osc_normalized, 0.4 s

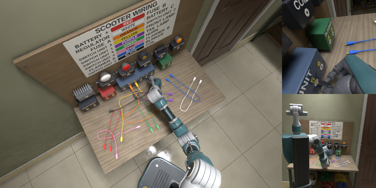R 488 -571 55, 73 -18 -66, -45 -85 -27, 1, tips 17 34 124, 16 56 126, 6 45 63, -10 43 56, -22 42 51. Base. Camera 293 -122 1127, 17 -29 -94, -87 -50 0

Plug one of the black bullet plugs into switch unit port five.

[-0.044, 0.023, -0.002, -0.033, -0.050, 0.013, 0.99, 0.001, 0.030, -0.020, 0.007, -0.038, -0.025, 0.000, 0.000, 0.000, 0.000, 0.000, 0.000, 0.000, 0.000, 0.000, 0.000, 0.000, 0.000]
